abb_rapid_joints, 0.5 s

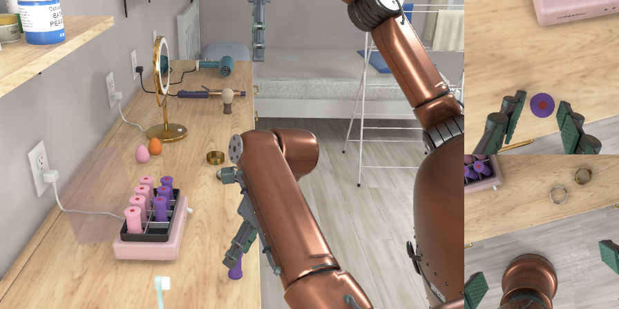R joints 167 61 -133 51 -43 115 -168, 624 -284 1168, 0 0 -100, 0 -100 0, 138. L joints 101 53 -51 100 -98 95 40, 660 43 847, 32 -16 -93, -47 -88 -1, 45. Torso joints 121. Camera 651 722 1410, 3 -89 -45, -100 -3 0
T_ROB_R: MoveAbsJ [167.2,61.3,-132.9,51.2,-43.4,115.3,-168.3], vmax, fine, tool0;
T_ROB_R: g_MoveTo 138.0;
T_ROB_L: MoveAbsJ [100.8,52.9,-50.6,100.0,-97.7,94.7,39.7], vmax, fine, tool0;
T_ROB_L: g_MoveTo 44.9;
Set_torso [120.5];

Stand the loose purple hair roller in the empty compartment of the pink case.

T_ROB_L: MoveAbsJ [100.9,52.9,-50.5,99.9,-97.6,94.7,39.6], vmax, fine, tool0;
T_ROB_L: g_MoveTo 21.6;
